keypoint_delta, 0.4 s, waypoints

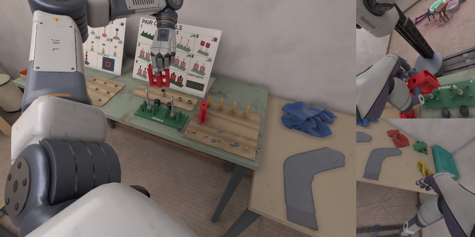R 574 281 -151, 0 100 0, 74 0 68, 96, tips 15 -12 123, 21 106 124, 4 106 125, -13 107 122, -28 104 102. L -64 324 537, -3 100 -3, 12 3 99, 9, tips 18 -30 107, 18 -62 108, 7 -45 63, -10 -42 56, -22 -41 51. Base. Head 47 46. Camera 534, 0 72 70, 100 0 0

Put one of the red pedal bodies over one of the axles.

R500500500t500500500 L546521476501499492492500512t500496497i501506497m500500500r500501500l501500500 B500500500
